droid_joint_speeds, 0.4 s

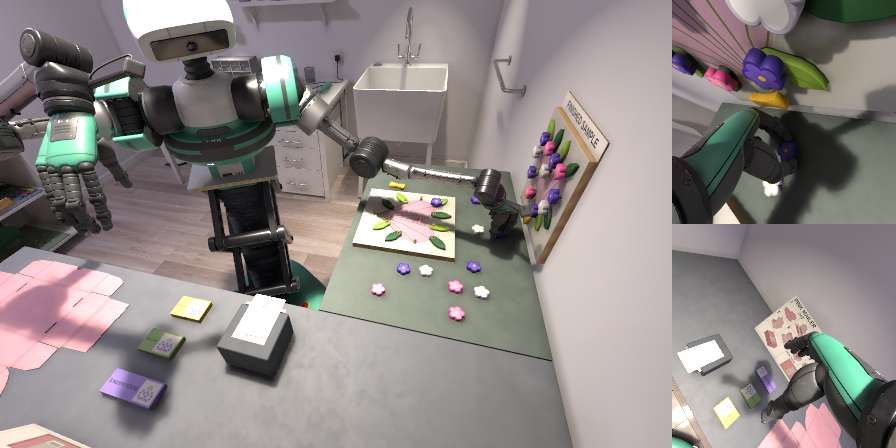R joints 109 40 -72 107 -106 98 -117, 487 -96 390, 0 0 -100, 100 0 0, 96, tips 15 -12 123, 21 106 124, 4 106 125, -13 107 122, -28 104 102. L joints 35 41 29 48 -18 -79 65, 371 763 16, 1 -2 -100, 32 -95 2, 28, tips 15 -25 124, 24 -67 125, 6 -68 125, -10 -40 62, -21 -39 56. Torso joints 282. Base. Camera 961 198 667, -75 10 -65, 19 98 -7

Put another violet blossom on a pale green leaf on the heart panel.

[-0.01, 0.01, 0.00, 0.01, 0.00, 0.00, 0.00, 0.00, 0.000, 0.000, 0.000, 0.000, 0.000, 0.000, 0.000, 0.000, 0.000, 0.000, 0.000, 0.000, 0.000, 0.000, 0.000, -0.55, -0.16, 0.26, 0.92, 0.13, -0.48, -0.10, 0.87, 0.000, 0.000, 0.000, 0.000, 0.000, 0.000, 0.000, 0.000, 0.000, 0.000, 0.001, -0.008, -0.002, 0.000, -0.004, 0.003, 0.000, 0.000, 0.000]
